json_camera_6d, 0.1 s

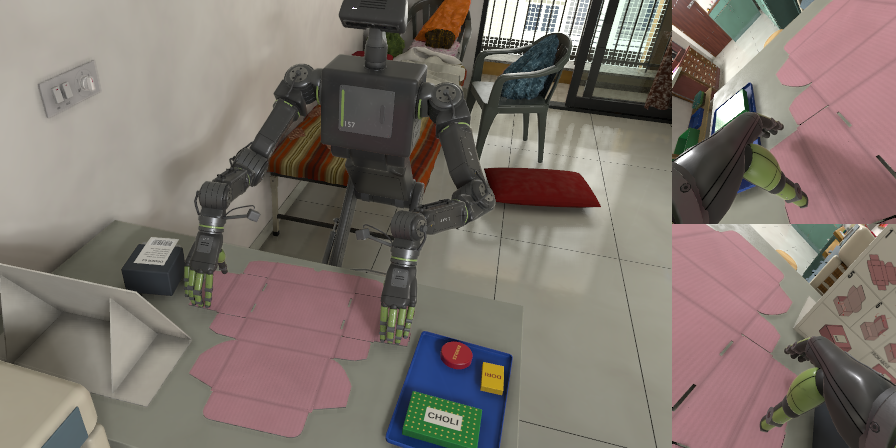R -296 151 1364, 1 79 62, -23 60 -77, 96, tips 15 -12 123, 21 106 124, 4 106 125, -13 107 122, -28 104 102. L 125 218 1289, 1 78 63, 23 -61 76, 96, tips 15 12 123, 21 -106 124, 4 -106 125, -13 -107 122, -28 -104 102. Base. Camera 1703, 3 -84 -55
{"right": {"position": [-0.296, 0.151, 1.364], "rotation": [0.973, 0.139, -0.187, -0.233, 0.600, -0.765], "gripper": 0.096, "thumb": [0.015, -0.012, 0.123], "index": [0.021, 0.106, 0.124], "middle": [0.004, 0.106, 0.125], "ring": [-0.013, 0.107, 0.122], "little": [-0.028, 0.104, 0.102]}, "left": {"position": [0.125, 0.218, 1.289], "rotation": [-0.972, -0.142, 0.186, 0.234, -0.609, 0.758], "gripper": 0.096, "thumb": [0.015, 0.012, 0.123], "index": [0.021, -0.106, 0.124], "middle": [0.004, -0.106, 0.125], "ring": [-0.013, -0.107, 0.122], "little": [-0.028, -0.104, 0.102]}, "base": [0.000, 0.000, 0.000]}

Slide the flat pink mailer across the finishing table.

{"right": {"position": [-0.298, 0.158, 1.368], "rotation": [0.973, 0.140, -0.186, -0.233, 0.601, -0.765], "gripper": 0.096, "thumb": [0.015, -0.012, 0.123], "index": [0.021, 0.106, 0.124], "middle": [0.004, 0.106, 0.125], "ring": [-0.013, 0.107, 0.122], "little": [-0.028, 0.104, 0.102]}, "left": {"position": [0.123, 0.224, 1.292], "rotation": [-0.972, -0.142, 0.186, 0.234, -0.610, 0.757], "gripper": 0.096, "thumb": [0.015, 0.012, 0.123], "index": [0.021, -0.106, 0.124], "middle": [0.004, -0.106, 0.125], "ring": [-0.013, -0.107, 0.122], "little": [-0.028, -0.104, 0.102]}, "base": [0.000, 0.000, 0.000]}
